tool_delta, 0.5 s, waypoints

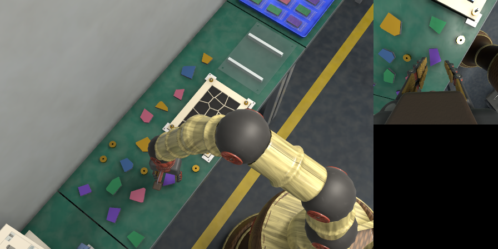R -105 1458 419, 0 100 0, 97 0 -23, 51. Base. Camera 1520, -3 92 39, 100 3 0

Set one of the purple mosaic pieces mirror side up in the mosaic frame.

R501498537 B500500500
